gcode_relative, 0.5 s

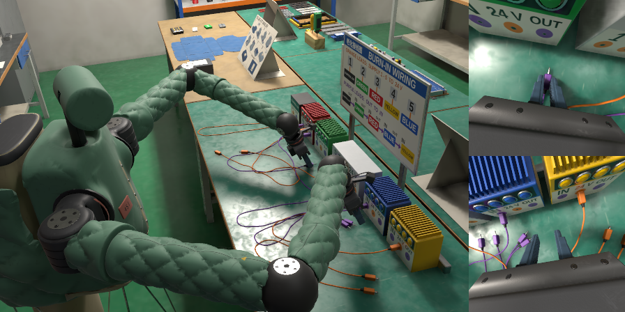R 841 26 101, 42 8 -91, 19 -98 1, 31. L 755 473 17, 42 6 -91, 15 -99 0, 13. Camera 517 -1076 1024, -3 85 -52, 100 -1 -7

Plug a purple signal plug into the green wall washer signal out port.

T2 G91 G1 X10.7 Y11.4 Z46.0 A-0.1 B0.1 C2.5 S0.0
